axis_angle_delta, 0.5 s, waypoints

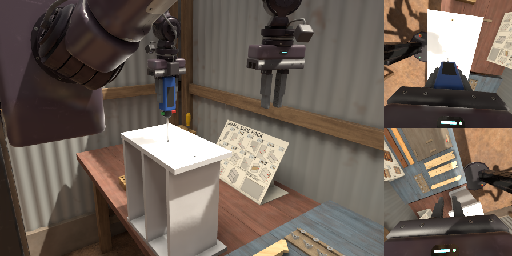R 445 -269 572, 0 1 -100, -97 25 0, 20. L 386 103 521, 0 3 -100, 100 8 0, 42. Base. Camera -38 -684 711, 52 79 -31, 84 -55 1

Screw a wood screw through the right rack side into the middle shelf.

right position: 0.2 0.0 -0.1; rotation: -0.38 0.92 0.00 0.1
left position: 0.0 0.0 -0.9; rotation: -0.29 0.04 -0.96 1.7; gripper: 3.2
base: 0.0 0.0 0.0
